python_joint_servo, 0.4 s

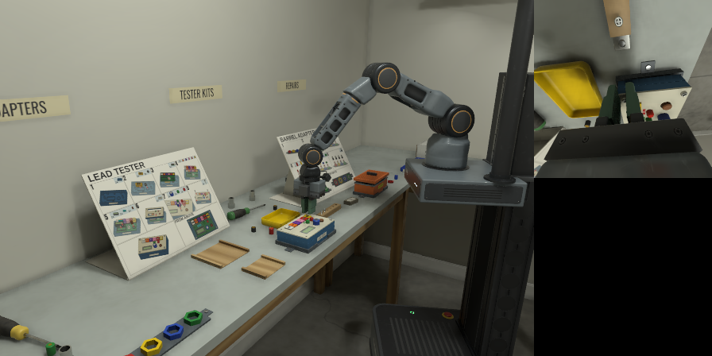R joints -21 56 87 3 37 -48, 538 191 62, 0 4 -100, -92 40 1, 12. Torso joints 584. Base. Camera 479 1469 540, 15 -95 -28, -99 -16 -1
arm.servo_j([-0.369, 0.974, 1.512, 0.056, 0.641, -0.840])
arm.gripper.move(0.012)
torso.move(0.584)
base.move(0.000, 0.000, 0.000)

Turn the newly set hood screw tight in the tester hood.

arm.servo_j([-0.363, 1.002, 1.453, 0.045, 0.673, -1.769])
arm.gripper.move(0.000)
